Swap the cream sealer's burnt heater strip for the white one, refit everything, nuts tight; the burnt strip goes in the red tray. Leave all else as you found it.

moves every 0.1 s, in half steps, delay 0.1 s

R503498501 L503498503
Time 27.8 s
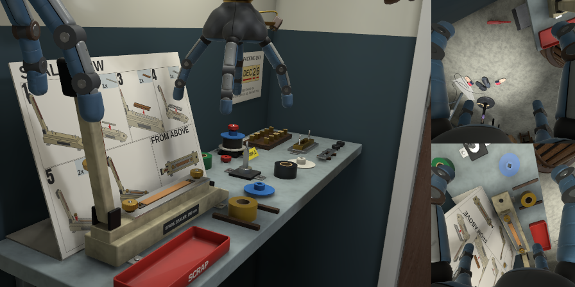C515 R514538475500600500487500401195t500390679i609500679m500609679r391500679e608479430 L450522354500600500513500599195t500610679i610500679m500390679r390500679e529459423

B500504498
L503498501 B501513492
B502525485
B502535478
R500500491 B503543474
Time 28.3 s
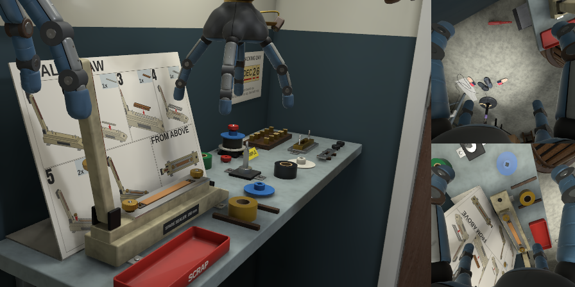C515 R515538473500600500484500401195t500390679i609500679m500609679r391500679e606479425 L446521354500600500516500599195t500610679i610500679m500390679r390500679e527459420

B504548471
B504550470
B503547472
B503540476
B502531481
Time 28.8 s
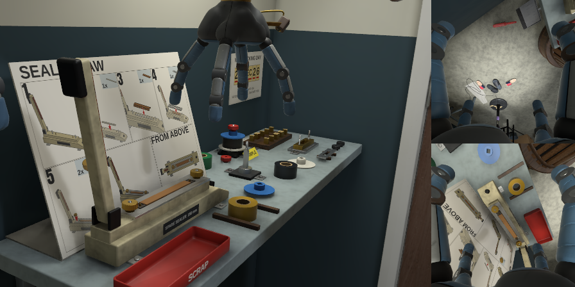C515 R513539458500600500473501404195t500390679i609500679m500609679r391500679e600479402 L432522347500600500527500596195t500610679i610500679m500390679r390500679e520459406

B501520487
hold
hold
hold
hold
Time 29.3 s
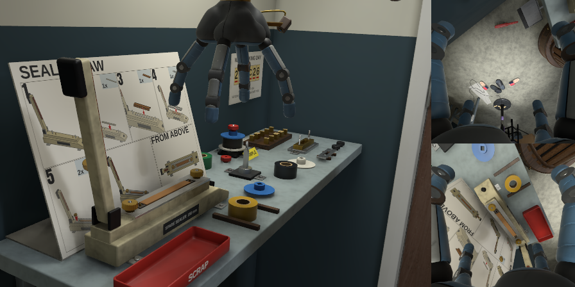C515 R513539456500600500470500405195t500390679i609500679m500609679r391500679e597479395 L428521348500600500530500595195t500610679i610500679m500390679r390500679e518459402

hold
R499498494
hold
hold
hold
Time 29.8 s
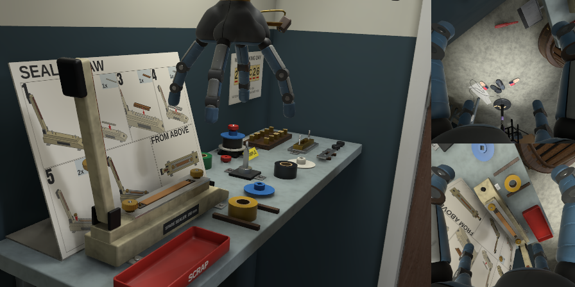C515 R512538455500600500470500405195t500390679i609500679m500609679r391500679e597479395 L428522347500600500530500595195t500610679i610500679m500390679r390500679e518459401

hold
R501502502500520500500t500505500i495500500m500495500r505500500
R498506501500540500500t500511500i489500500m500489500r511500500
R496512500500548500500t500511500i489500500m500489500r511500500
R495516502501548502500t500509500i489500500m500489500r511500500e466470473
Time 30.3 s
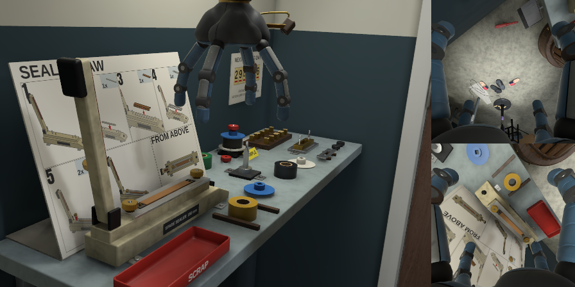C515 R512540456500600500452500412182t500399679i601500679m500601679r399500679e595477392 L428521347500600500530500595195t500610679i610500679m500390679r390500679e518459401

R493516503501546502500t500506500i489500500m500489500r511500500e465468476
R493516503500546500500t500505500i489500500m500489500r511500500
R495518504500548500500t500506500i489500500m500489500r511500500
R495518502501548502500t500507500i489500500m500489500r511500500
R493516503503546501500t500508500i489500500m500489500r511500500
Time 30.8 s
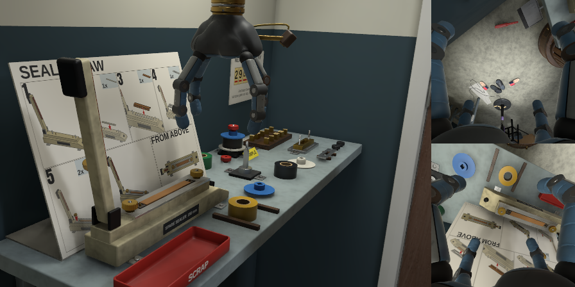C515 R509545456500600500417500444154t500410679i584500679m500584679r416500679e586469386 L428522347500600500530500595195t500610679i610500679m500390679r390500679e518458401

R493518503502546499500t500508500i489500500m500489500r511500500e476488500
R493518503500546500500t500509500i489500500m500489500r511500500e484502509
R493516503501546502500t500509500i489500500m500489500r511500500e484500507 L503498501
R493518503501546502500t500509500i488500500m500488500r512500500e490506511
R493518503501546502500t500509500i488500500m500488500r512500500e490508513
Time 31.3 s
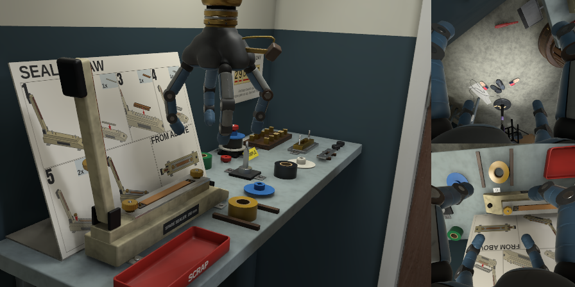C515 R507550457500600500401500486123t500424679i567500679m500567679r433500679e582466385 L428522347500600500530500595195t500610679i610500679m500390679r390500679e518459401

R493518503500546500500t500510500i488500500m500488500r512500500e495514518
R493516503498546501500t500512500i487500500m500487500r513500500e489508516
R494518505499546503500t500512500i487500500m500487500r513500500e484500509
R493518503501548502500t500512500i487500500m500487500r513500500e490506511
R493518503500548500500t500513500i487500500m500487500r513500500e485502511
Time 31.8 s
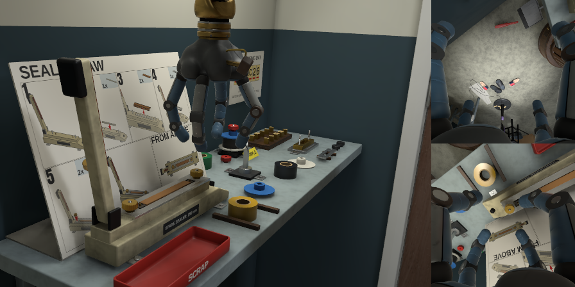C515 R504556458500600500405500532087t500442679i548500679m500548679r452500679e580467388 L428522347500600500530500595195t500610679i610500679m500390679r390500679e518459401

R495518502500546500500t500513499i487500499m500487499r513500499e485502511
R495518502501546502500t500513499i488500499m500488499r512500499e490506513
R494518505501546502500t500513500i494500500m500494500r506500500e485500511
R493516503498546501500t500511500i495500500m500495500r505500500e487504515
R492516501498546501500t500502500i498500500m500498500r502500500e489508516
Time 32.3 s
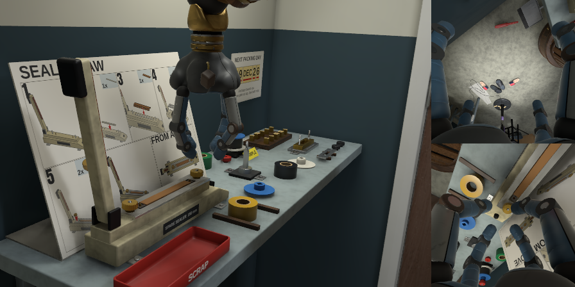C515 R501561458501600500429500570050t500463679i532500679m500532679r468500679e578468390 L428521347500600500530500595195t500610679i610500679m500390679r390500679e518458401

R494516505501548502500t500506497i486500495m500486495r514500495e497514517
R495514502501548502500t500502500i499500500m500499500r501500500e492506512
R497510503501546502500t500503501e486498508
R498506501500542500500t500502501e494506511
R501504502500526500500t500504498i494500497m500494497r506500497
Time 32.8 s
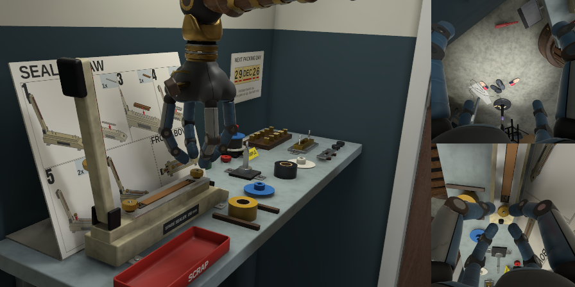C515 R499565459500600501468500595040t500468679i528500678m500528678r472500678e576469392 L428522347500600500530500595195t500610679i610500679m500390679r390500679e518458401

Rt500502500i501500500m500501500r499500500
hold
hold
hold
hold
R504498500
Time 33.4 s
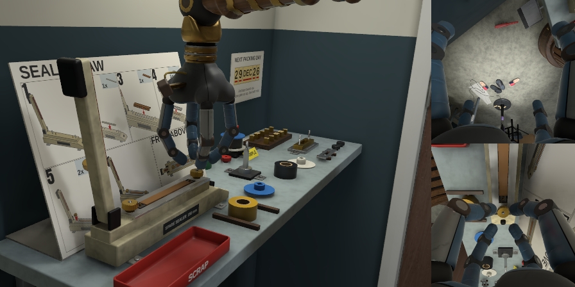C515 R499566459501600501474500597039t500471679i529500678m500529678r471500678e576470393 L428522347500600500530500595195t500610679i610500679m500390679r390500679e518459401

hold
hold
R503498501
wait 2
R503510503498502501500
R502524504
R502530504
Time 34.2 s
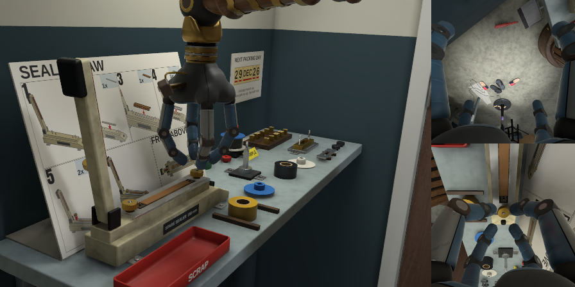C515 R499566459500600500475500597039t500471679i529500678m500529678r471500678e576470393 L428522347500600500530500595195t500610679i610500679m500390679r390500679e518459401

R503528501
R503520501
R503514501
hold
Rt500499501i501500501
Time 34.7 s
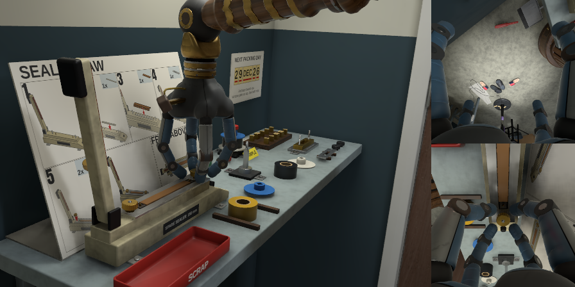C515 R498573459500600500475500597038t500471678i529500678m500529678r471500678e576472396 L428522347500600500530500595195t500610679i610500679m500390679r390500679e518459401

hold
Rt500498501i502499501
hold
R503500503
R503496503t500501501i499500501m500498500r502500500
R503494501t500504500i496500500m500496500r504500500
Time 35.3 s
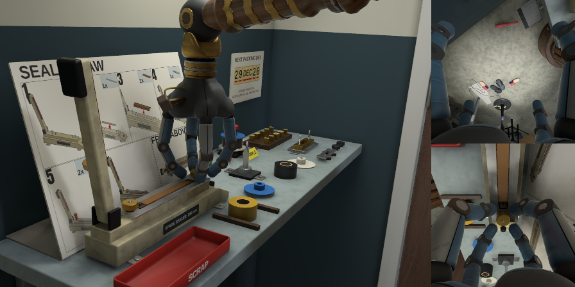C515 R499572459500600499475501597039t500471679i529500679m500529678r471500678e576472396 L428522347500600500530500595195t500610679i610500679m500390679r390500679e518459401

R504496500501500502500t500505500i495500500
Rt500506500i495500500m500496500r504500500
Rt500505500i495500500m500496500r504500500
Rt500505500i495500500m500496500r504500500
Rt500505500i495500500m500495500r505500500
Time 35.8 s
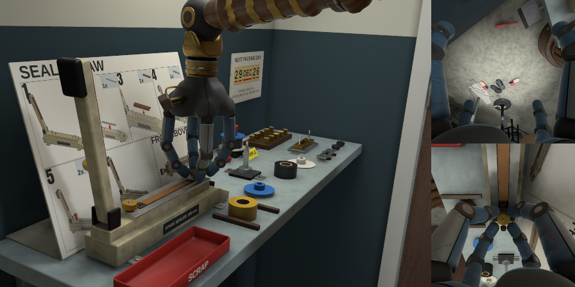C515 R499572459500600500475500597026t500478679i523500679m500523679r477500679e577472395 L428522347500600500530500595195t500610679i610500679m500390679r390500679e518459401

Rt500503500i499500500m500495500r505500500
Rt500500499m500495500r505500500
Rt500503499i497500499m500498500r501500500
Rt500508496i489500495m500492495r508500495
Rt500514493i481500490m500484490r515500491
R501500502500494500500t500516491i477500487m500479487r520500488
R502498504500458500500i478500488m500480488r519500489
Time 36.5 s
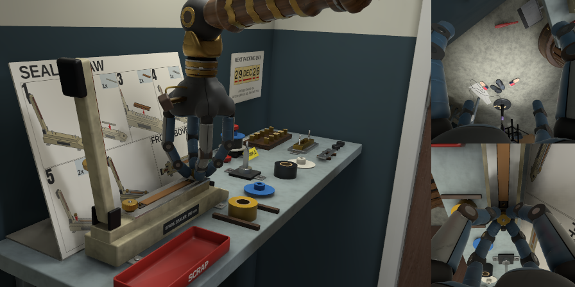C515 R499572459500600500475500597019t500481679i520500679m500520679r481500678e577472395 L428522347500600500530500595195t500610679i610500679m500390679r390500679e518459401

R503498503500420500500i479500488
R503498503500404500500i480498489m503481489r519502489
R503498503500400500500i481494489m507481489r519505489
R503496503498398501500i480490488m509481489r518509489
R502496504498398501500i480487488m512481489r518512489
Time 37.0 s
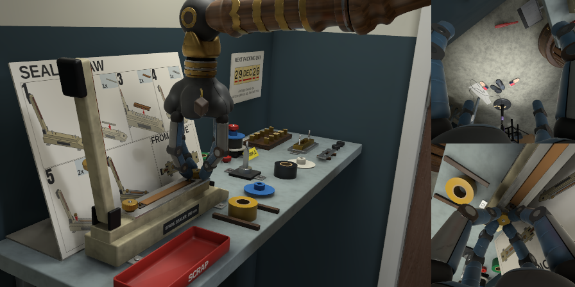C515 R499572459500600500419500559017t500482679i519507678m493519678r482493678e587483405 L428522347500600500530500595195t500610679i610500679m500390679r390500679e518459401

R501498502498400501500i480485488m513482490r516512491
R501496497498400501500i479482488m515484491r514514492
R504496498498398501500i479481487m515484490r514514492
R504498498498400501500
R505498498500400500500
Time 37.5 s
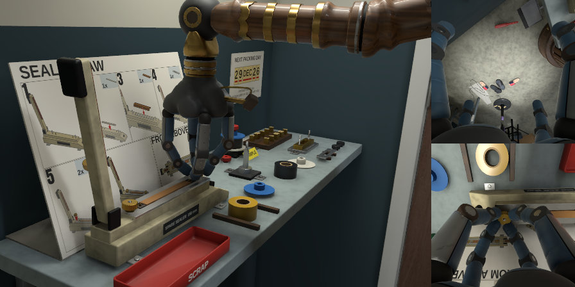C515 R498572460500600500405500468017t500482679i521506679m496518678r484497677e597494425 L428522347500600500530500595195t500610679i610500679m500390679r390500679e517459401

R506498495500400500500
R507498497497400499500m509481488r513507492
R508498499497402499500i475497486m505480488r513501493
R508498499498402501500i477503487m502479488r512497493
R508498499500402500500i478504487r512495493
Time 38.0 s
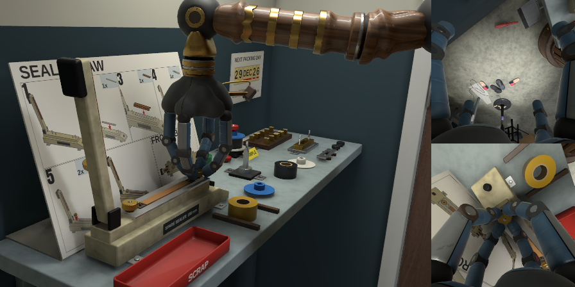C515 R498572459500600500471500404018t500482679i520492679m504520678r485507676e601499441 L428522347500600500530500595195t500610679i610500679m500390679r390500679e518459401

R509498500500402500500i477505487
R509498500499402498500e497500517
R508498503499402498500i477505487r514496492
R508498503500402500500
R508498503500404500500
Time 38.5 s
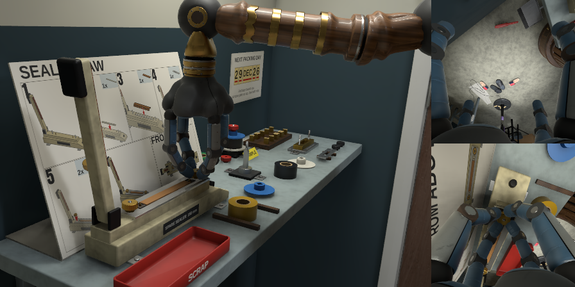C515 R498572459500600500562500421018t500482679i520495679m501520678r483503677e602499447 L428522347500600500530500595195t500610679i610500679m500390679r390500679e518458401

R506498504500410500500i478504487r515497492
R506498504500442500500
R506498504500480500500i477505487r515497492
hold
Ri478506487m503480489r515496492
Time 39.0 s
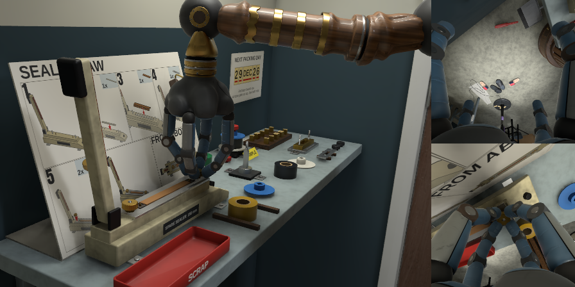C515 R498572458500600500596500473018t500481679i520496679m502519678r482501678e603500449 L428522347500600500530500595195t500610679i610500679m500390679r390500679e518459401

Rt500512494i482504490m503484491r513497494
Rt500505498i493502497m501494497r505499498
R504496505t500499500i501500500m500501500r500501500
R504496505i501500500r499500500
R504496505t500499499i502500499m501501499r499500499e491498480
R503496503t500498499i502500499m501502499r498500499e492498477
R503494501t500495499i505501500m500505500r496500499e491496480
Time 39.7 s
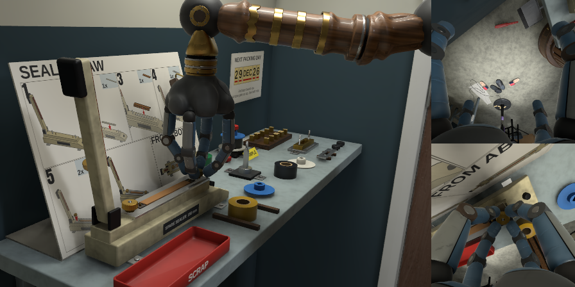C515 R499571459500600500596500473023t500479680i521496679m501521678r479502679e603500448 L428522347500600500530500595195t500610679i610500679m500390679r390500679e518459401

R503486501t500489500i510502501m499511501r489499500
R504478500t500486500i514503500m499515501r484499500
R516478497502500504500t500484500i517502500m499518501r482499501
R530484493503500507500t500484500i518501500m499519500r482499501
R538492492502500510500t500483500i518501500m499519500r482499501
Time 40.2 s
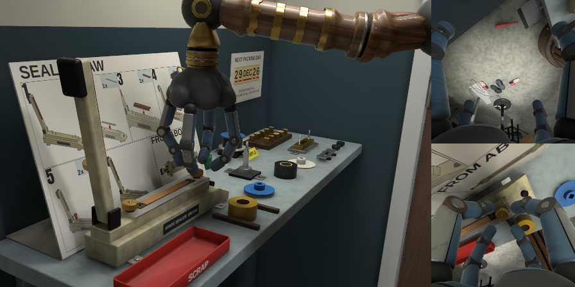C515 R500567459499600501596501473054t500463679i536499679m501536679r464501678e605500450 L428522347500600500530500595195t500610679i610500679m500390679r390500679e518458401

R544498491501500508500t500483500i518501500m500518500r482500500
R547500492499500507500t500483500i518501500m500518500r482500500e540492598
R553504487499500507500t500489500i512500500m500511500r488500500e542488593
R564512482500500509500e543480601
R562522481500500509500e534474596
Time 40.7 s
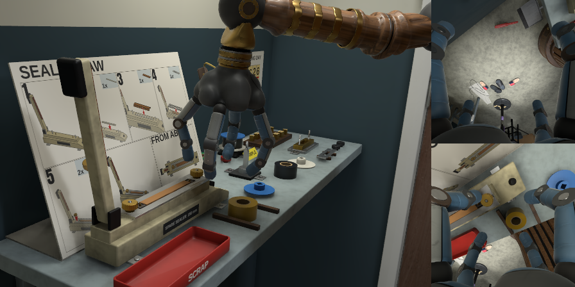C515 R511567456490599504596510473107t500437679i562500679m500563679r437500679e619499480 L428521348500600500530500595195t500610679i610500679m500390679r390500679e517459401

R551528486500500509500e519472581
R533528490502500510500e506478558
R515526495502500510500e502486539
R500518500e492492521
R489510505e483496512
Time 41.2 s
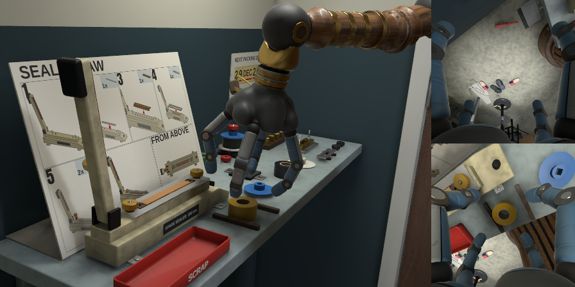C515 R521574453481598507594521473109t500435679i564500679m500564679r436500679e624493501 L428521348500600500530500595195t500610679i610500679m500390679r390500679e517459401

R483504521498500501500e480492518
R479500536e483490521
R467498530e480500500
R457498511t500492501e475512474
R465496476t500492501e474518461
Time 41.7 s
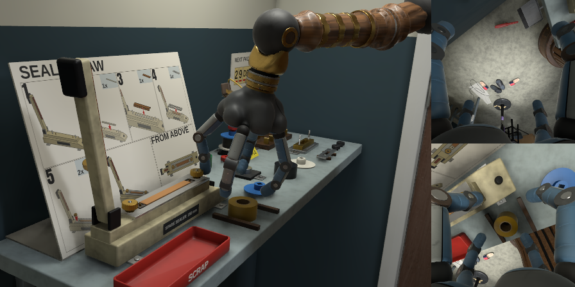C515 R516575459480598506594521473104t500441678i564500679m500564679r436500679e620491505 L428521347500600500530500595195t500610679i610500679m500390679r390500679e518458401

R482492449t500491501e479516459
R510492443e492508477
R537494455t500502500e506498504
R547500492t500506500e516490526
R545504526t500510500e521486537
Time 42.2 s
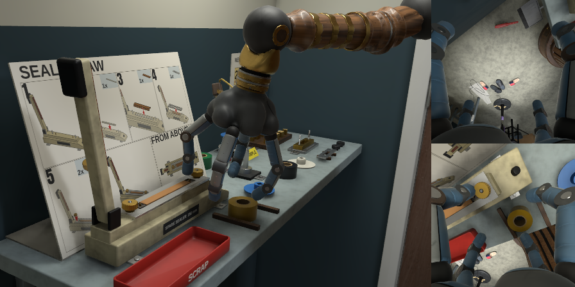C515 R513574450480598506594521473119t500426679i564500679m500564679r436500679e617493499 L428522347500600500530500595195t500610679i610500679m500390679r390500679e518459401

R522506549t500510499e514488531
R494508566t500509499e503492516
R470504540e488504488
R457500511t500495501e475514468
R466496473t500496501e473518459
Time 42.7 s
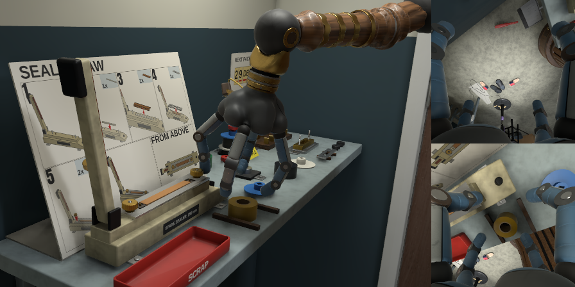C515 R516575459479598506594521474105t500440678i564500679m500564679r435500679e620491505 L429521348500600500530500595195t500610679i610500679m500390679r390500679e517458401

R485490447t500494501e479518459
R513490441t500498500e493510475
R537494455e506500499
R547500492t500508499e515490524
R545506526t500510499e521484537
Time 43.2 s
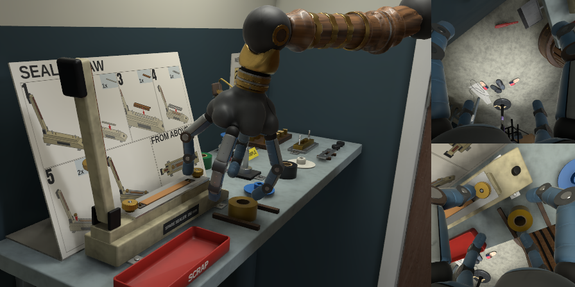C515 R513574450480598506594521473117t500428679i564500679m500564679r435500679e617493500 L428522347500600500530500595195t500610679i610500679m500390679r390500679e518459401

R522506549t500507499e514486531
R494506560t500504500e503492516
R469502534t500499501e487504490
R457498506t500496501e475514469
R468494473t500496501e474518461
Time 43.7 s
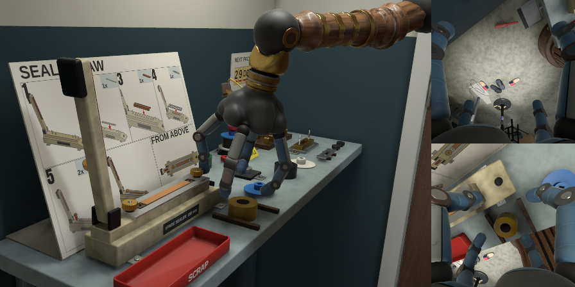C515 R516575459480598506594521474105t500440678i564500679m500564679r435500679e619490506 L428521348500600500530500595195t500610679i610500679m500390679r390500679e517458401

R486490449t500495500e480516461
R514492443t500498500e492510477
R539494456t500504499e505500502
R546500490t500508499e515490524
R545504526t500511499e521484537
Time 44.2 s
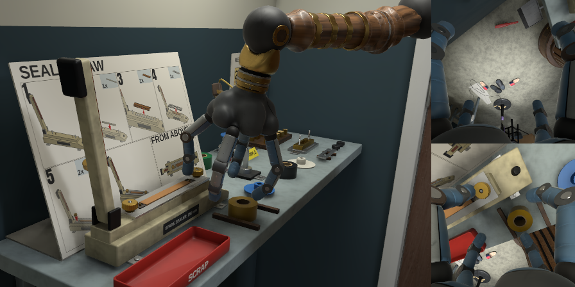C515 R513574450480598506594521473118t500427679i564500679m500564679r435500679e616493500 L428522347500600500530500595195t500610679i610500679m500390679r390500679e518459401

R522506549t500508499e516486530
R495506562t500505500
R471502533t500499501
R457498506t500495501
R468496473t500495501e475518459
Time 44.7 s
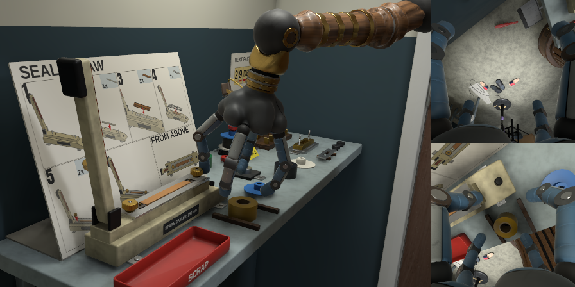C515 R516575459480598506594521474105t500440678i564500679m500564679r435500679e619490507 L429521348500600500530500595195t500610679i610500679m500390679r390500679e517458401

R486490449t500494501e482518455
R514490443t500498500e493510475
R538494457t500504499e505500502
R546500490t500508499e515492524
R545504526t500511499e521484537
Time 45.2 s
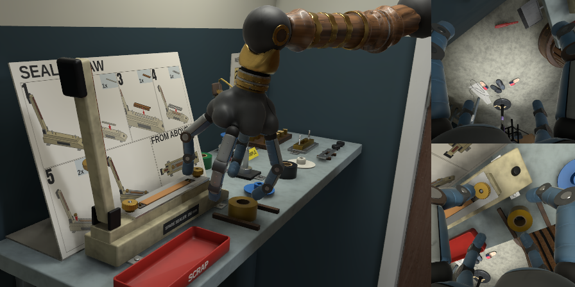C515 R513574450480598506594521473118t500427679i564500679m500564679r435500679e616493501 L428522347500600500530500595195t500610679i610500679m500390679r390500679e518459401

R522506549t500508499e517484532
R495506563e506492517
R472502535e488504492
R458500508t500496501e474512472
R468496473t500495501e474516461
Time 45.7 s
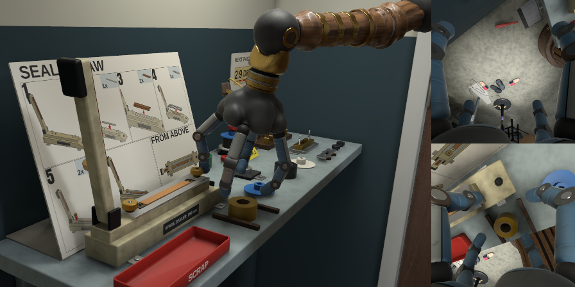C515 R516575459480598506594521474104t500440678i564500679m500564679r435500679e619490507 L429521348500600500530500595195t500610679i610500679m500390679r390500679e517459401

R485490447t500494501e480518461
R513490441t500497501e492510477
R540494458t500503500e507500501
R548500494t500506500
R543506527t500506499
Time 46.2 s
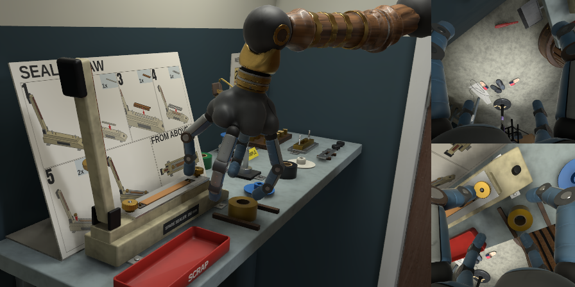C515 R514574449480598506594521474114t500431680i564500679m500564679r435500679e616493501 L428522347500600500530500595195t500610679i610500679m500390679r390500679e518459401

R519506546
R491504552e504494514
R471502533t500497500e491504489
R458498504t500495501e476512471
R470494472e473516464
